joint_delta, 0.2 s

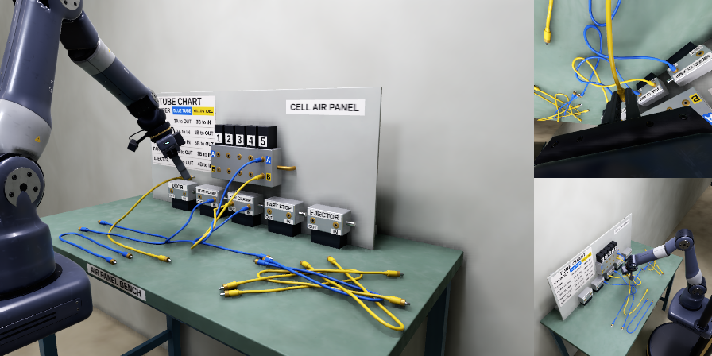R joints -22 29 92 -31 47 74, 539 100 187, 37 -26 -89, 55 83 -1, 11. Torso joints 548. Base. Camera -146 -756 390, 76 62 -20, 63 -77 -1

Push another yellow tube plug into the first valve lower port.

R522505468564451300489
